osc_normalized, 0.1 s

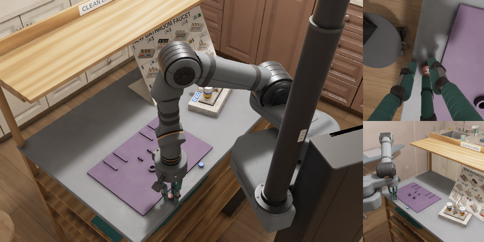R 223 337 19, 0 0 -100, 4 100 0, 25. Base. Camera -472 540 1072, 68 -23 -70, -32 -95 0

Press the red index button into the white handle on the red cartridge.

[0.010, -0.010, 0.069, 0.000, 0.000, -0.014, 0.78, 0.000, 0.000, 0.000]
